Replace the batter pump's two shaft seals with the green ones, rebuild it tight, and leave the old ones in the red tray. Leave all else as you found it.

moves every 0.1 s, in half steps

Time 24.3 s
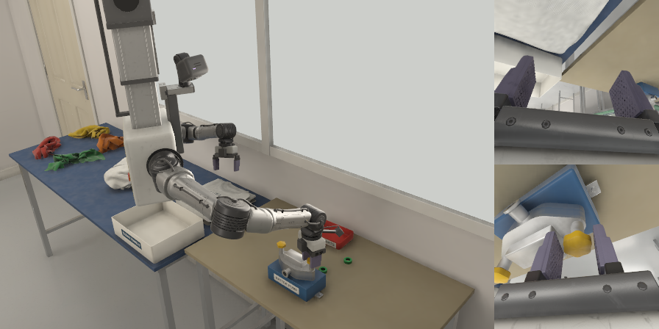C526 R536758574500600500543500410040e472681532 L456746733495594466592491461094e401726802

R501498498500624500500
R500500500500624500500e500498500
R500500500500624500500
R500500500500626500500
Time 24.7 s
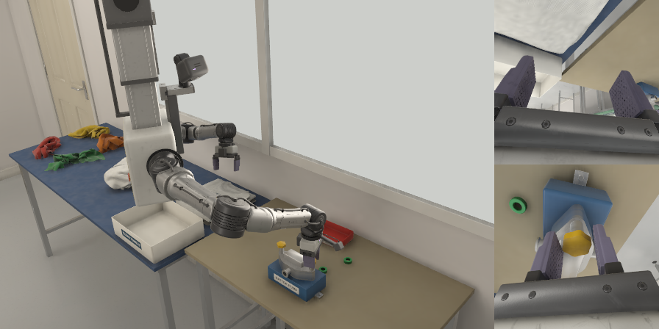C526 R536758574500600500459500409040e472680532 L456746733495594466592491461094e401725802

R500500500500626500500e502500501
R500500500500626500500
R500500500500626500500
R498502499500626500500e500498500 Le502500501
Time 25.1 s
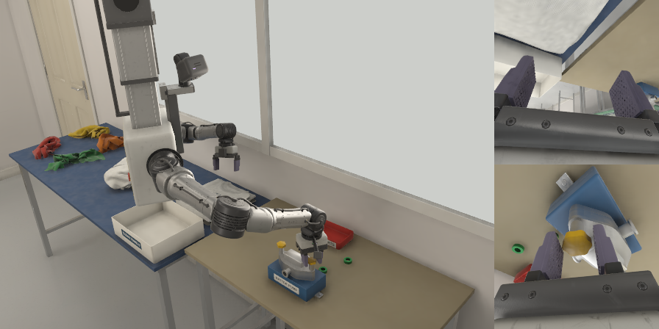C526 R536758574500600500401500485040e472681532 L456746733495594466592491461094e401725802

R500500500500626500500
R502498501500624500500
R500498500500624500500e502500501
R500500500500626500500
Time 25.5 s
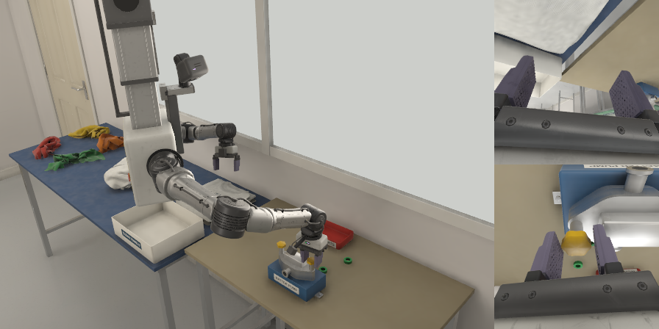C526 R536757574500600500426500567040e472681532 L456746733495594466592491461094e401725802

R500500500500626500500
R500500500500626500500e502498501
R498500499500626500500
R500500500500626500500
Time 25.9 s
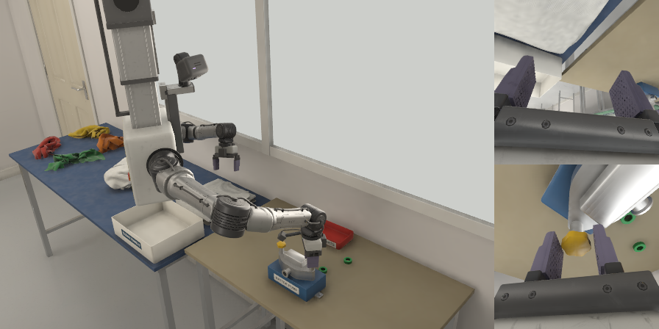C526 R536757574500600500506500600040e473680532 L456746733495594466592491461094e400725802

R500502500500626500500e499498502
R500500500501626498500
R500498500501624498500
R500498500500624500500e500496500
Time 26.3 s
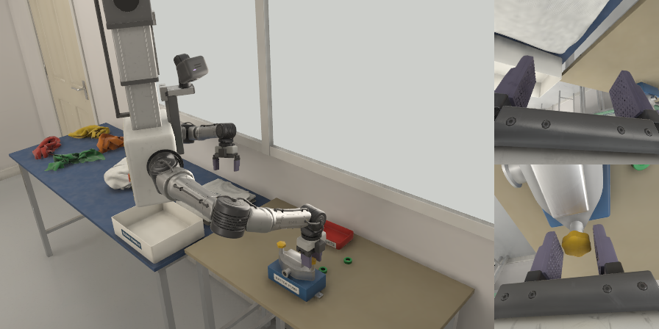C526 R536757574500600500581500558040e472681532 L456746733495594466592491461094e401726802

R500502500500626500500
R502500501500618500480
R498502499500576500500
R500498500500530500500
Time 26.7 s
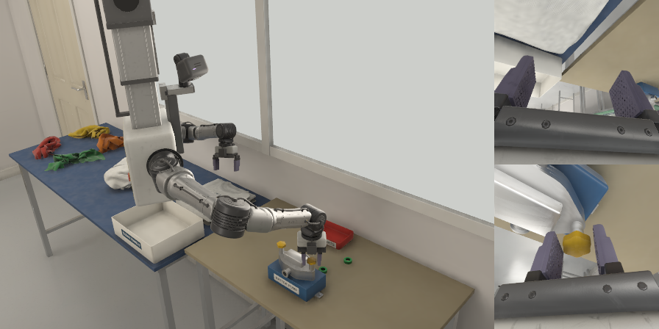C526 R536757574500600500599500486040e472681532 L456746733495594466592491461094e401725802

hold
hold
R500500500500500500500
hold
hold
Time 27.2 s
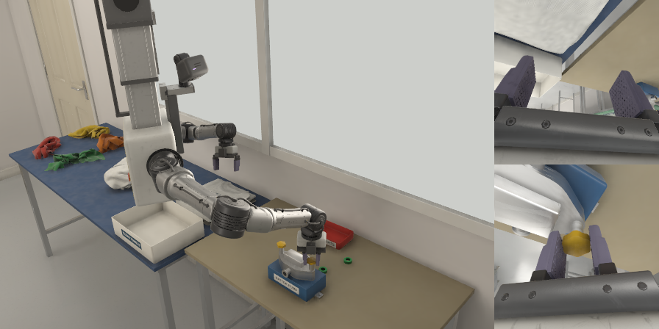C526 R536757574500600500599500484031e472681532 L456746733495594466592491461094e401725802

R500500500500454500500e503496503
R500500500500408500500
R500500500500386500500
R500500500500386500500e500498500 Le502500501
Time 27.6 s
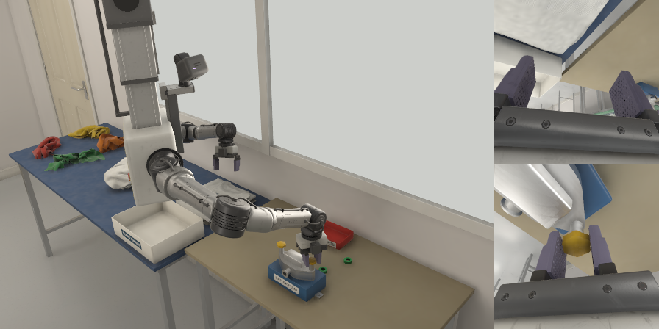C526 R536757574500600500594500534031e472680532 L456746733495594466592491461094e401725802

R500500500500384500500
R500500500500384500500
R500500500500384500500
R500500500500384500500e503500503
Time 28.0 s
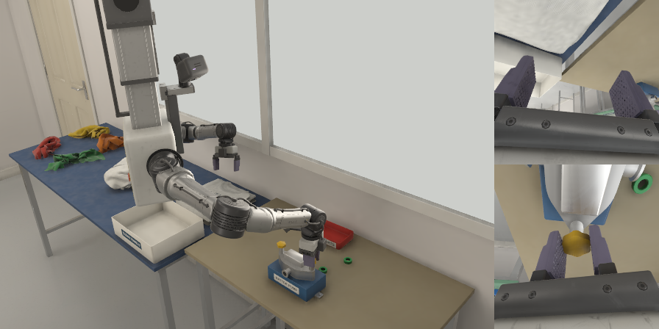C526 R536757574500600500549500587031e472681532 L456746733495594466592491461094e401725802

R500500500500384500500
R500500500500384500500
R500500500500384500500e502498501
R500500500500384500500 Le500506497
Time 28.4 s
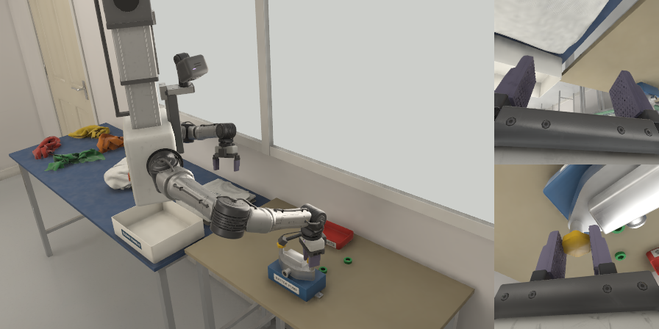C526 R536757574500600500460500591031e472681532 L456746733495594466592491461094e401725802

R500500500500384500500
R500500500500384500500e502500501
R500500500500384500500
R500500500500384500500
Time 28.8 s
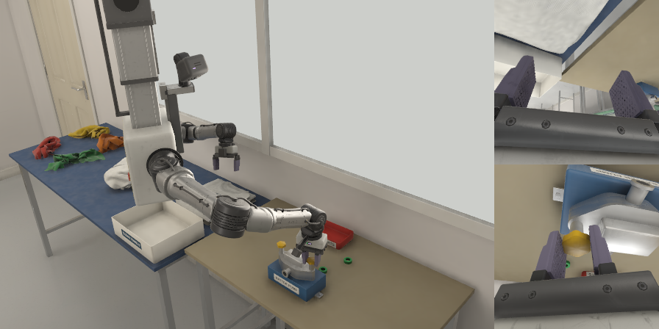C526 R536757574500600500406500533031e472680532 L456746733495594466592491461094e400725802

R500500500500384500500e499498502
R500500500500384500500
R499500502500384500500
R499500502500384500500
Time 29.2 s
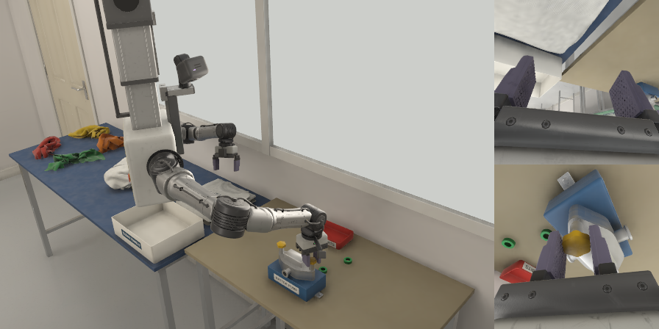C526 R536757574500600500412500453031e472681532 L456746733495594466592491461094e401726802

R499500502500384500500e500498500
R500500500500384500500
R500500500500384500500
R500500500500384500500e502500501
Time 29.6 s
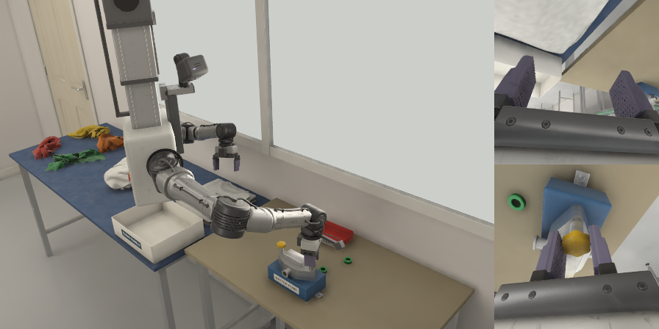C526 R536757574500600500474500403031e472681532 L456746733495594466592491461094e401726802

R499500502500384500500
R499500502500392500510
R500500500500430500509
R500500500500472500500
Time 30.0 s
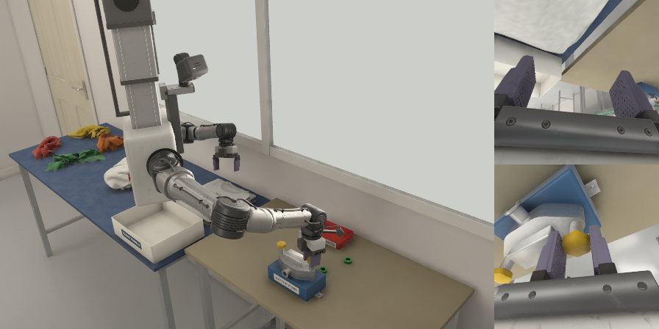C526 R536757574500600500543500410034e472681532 L456746733495594466592491461094e401725802

hold
R500500500
R500500500500500500500
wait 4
R500500500500550500500e499492502
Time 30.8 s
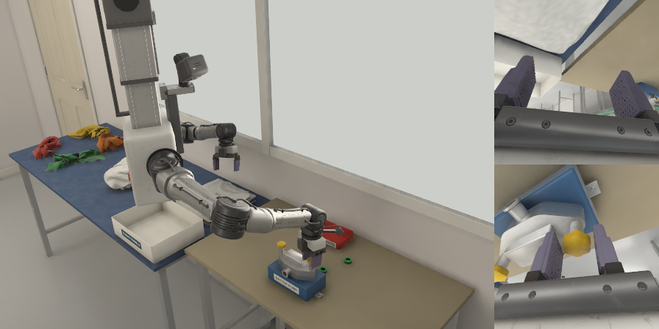C526 R536757574500600500545500411040e472681532 L456746733495594466592491461094e401725802

R500500500500598500500
R500498500500624500500
R500500500500626500500e500498500
R500502500500626500500
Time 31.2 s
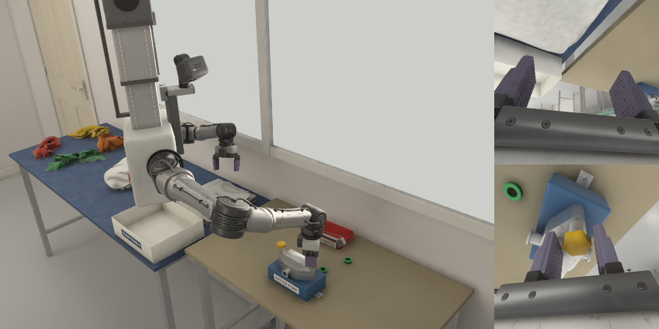C526 R536757574500600500469500405040e472681532 L456746733495594466592491461094e401726802

R500500500500624500500
R500500500500626500500e502500501
R500500500500626500500
R500500500500626500500
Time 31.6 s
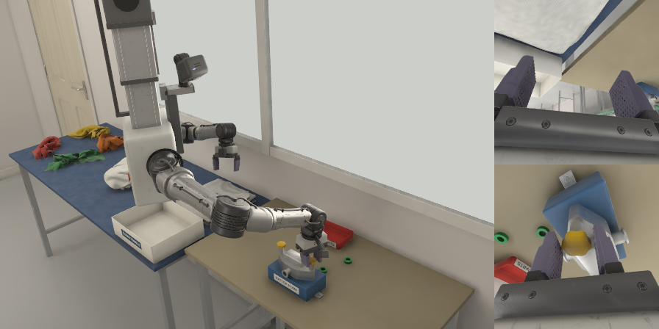C526 R536757574500600500407500464040e472680532 L456746733495594466592491461094e401726802

R498500499500626500500e502500501
R500500500500626500500
R502500501500624500500
R500502500500624500500e502498501 Le502500501
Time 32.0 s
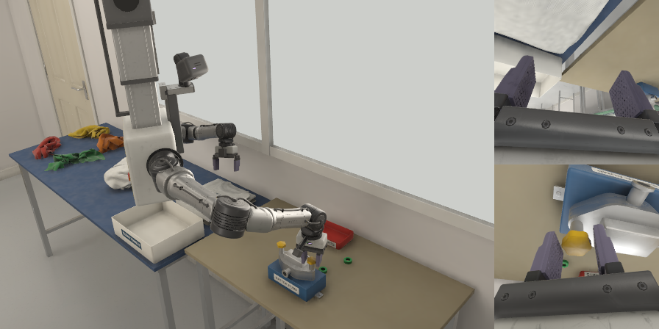C526 R536757574500600500413500549040e472681532 L456746733495594466592491461094e400725802

R498500499500626500500
R500498500500626500500
R500498500500626500500e502500501
R500500500500626500500
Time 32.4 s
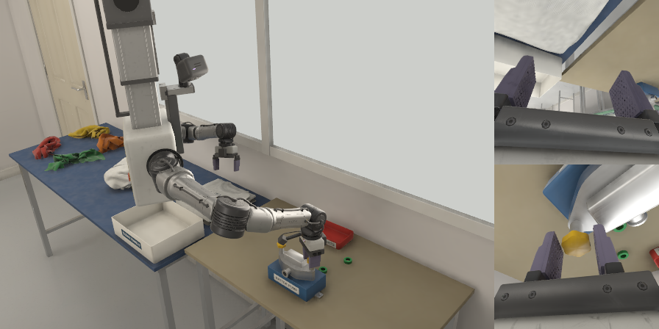C526 R536757574500600500473500596040e472680532 L456746733495594466592491461094e401725802

R500500500500626500500
R500500500500626500500e500498500
R500500500500626500500 Le501504498
R500500500501626498500e503496503
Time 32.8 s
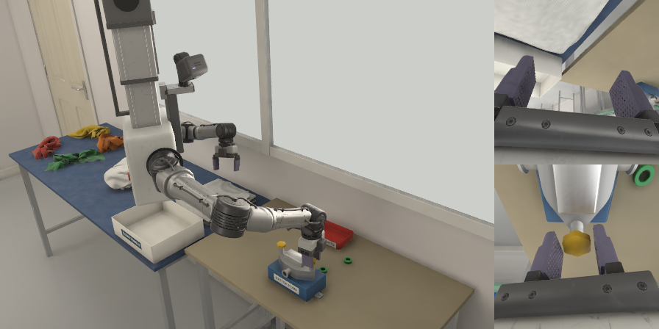C526 R536757574500600500567500575040e472680532 L456746733495594466592491461094e400725802

R500502500500624500500
R500498500500624500500
R500500500500618500480
R498500499500576500500e500496500 Le502500501
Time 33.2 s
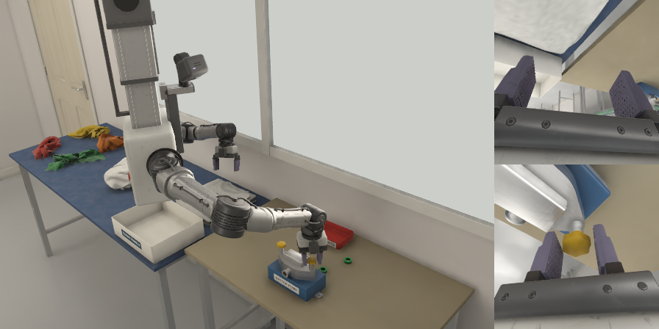C526 R536757574500600500600500497040e472681532 L456746733495594466592491461094e400725802

R500500500500530500500
hold
hold
R500502500500500500500
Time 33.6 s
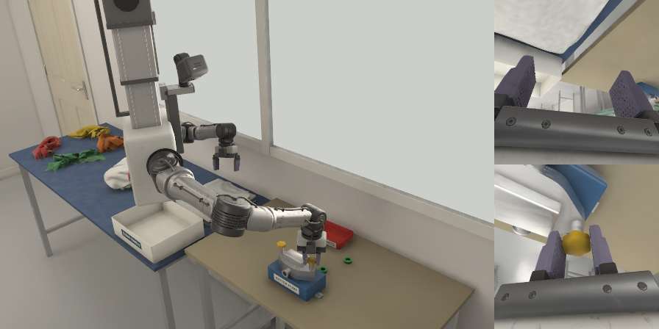C526 R536757574500600500599500484032e473680532 L456746733495594466592491461094e401725802

hold
hold
R500502500500450500500
R500502500500402500500
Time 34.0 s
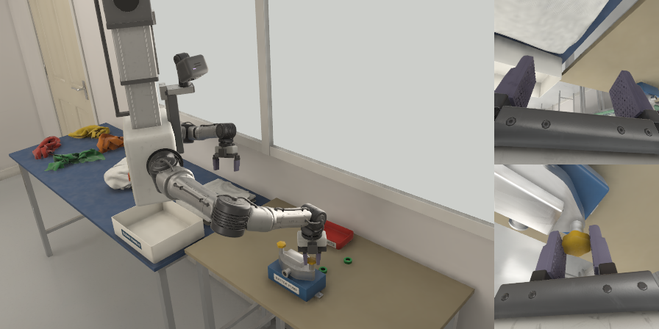C526 R536757574500600500600500506032e473680532 L456746733495594466592491461094e401725802

R500500500500376500500
R500500500500374500500e500498500
R500500500500374500500
R500500500500374500500
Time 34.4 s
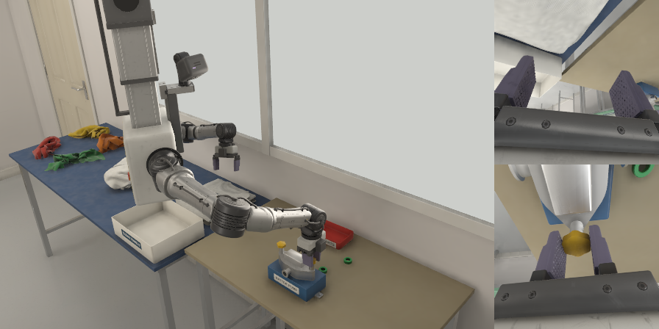C526 R536757574500600500559500581032e472680532 L456746733495594466592491461094e400725802

R500500500500374500500e497498500
R500500500500374500500
R500500500500374500500
R500502500500374500500e502500501
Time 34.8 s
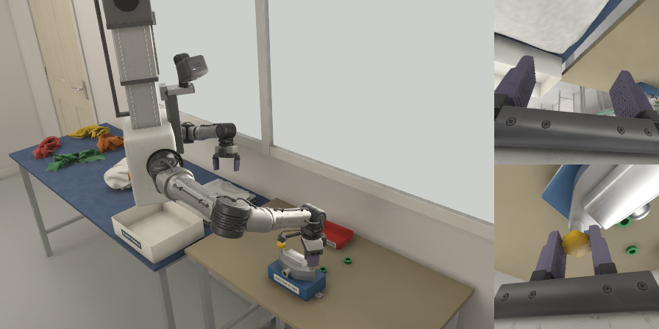C526 R536757574500600500485500599032e472680532 L456746733495594466592491461094e401725802

R500502500500374500500
R500502500500374500500
R500502500500376500500e503500503
R500502500500376500500
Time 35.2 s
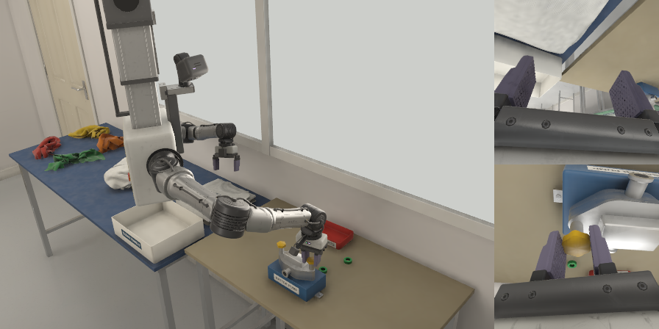C526 R536757573500600500409500541032e472680532 L456746733495594466592491461094e401725802

R500502500500374500500
R499500502500374500500e500500500 Le502500501
R499500502500374500500
R499500502500374500500
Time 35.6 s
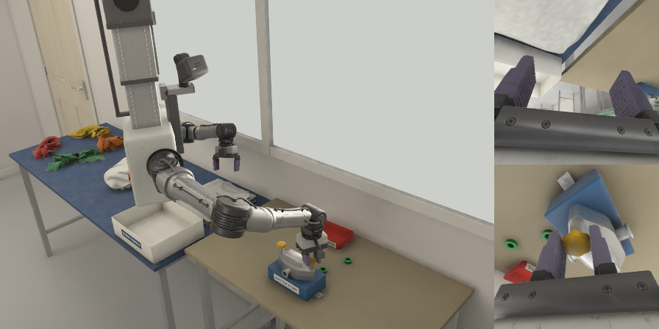C526 R536757573500600500406500465032e472680532 L456746733495594466592491461094e401725802

R499500502500374500500e503500503
R499500502500374500500
R499500502500374500500
R499500502500374500500e502500501
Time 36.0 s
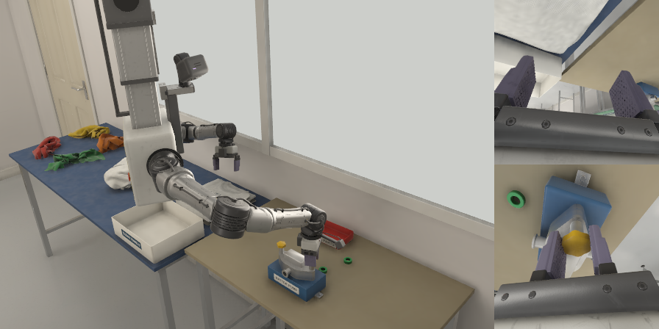C526 R536757574500600500479500402032e472681532 L456746733495594466592491461094e401725802

R499500502500374500500 Le501506498
R499500502500382500510e503498503
R500500500500424500509
R500502500500470500500
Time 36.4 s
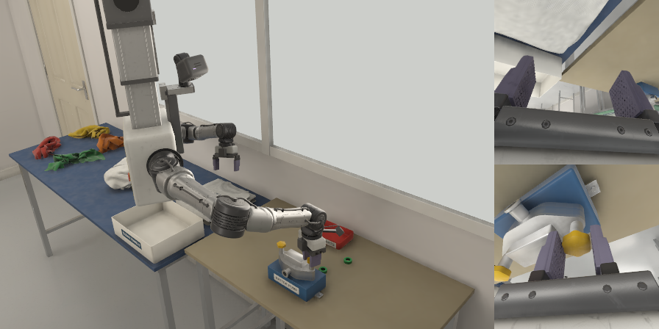C526 R536757574500600500542500409034e472680532 L456746733495594466592491461094e401725802

hold
R500500500500500500500
hold
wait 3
R498500499500550500500
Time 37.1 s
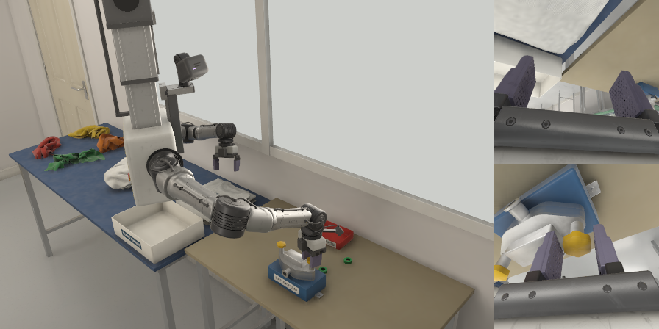C526 R536757574500600500545500410041e472680532 L456746733495594466592491461094e401725802

R498500499500598500500
R500500500500624500500e500496500 Le500502500
R502500501500624500500
R502498501500626500500
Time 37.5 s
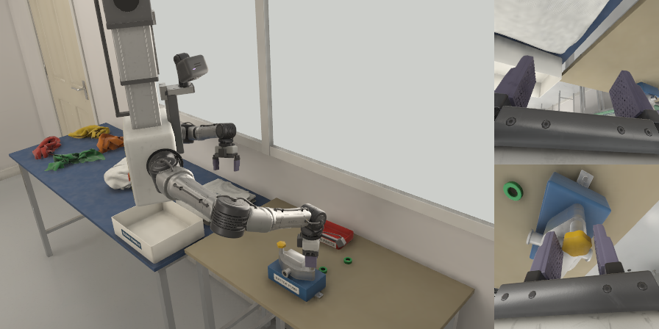C526 R536757574500600500470500405041e472680532 L456746733495594466592491461094e401726802

R500500500500626500500e502500501
R498500499500626500500
R500500500500626500500
R500500500500626500500e502500501
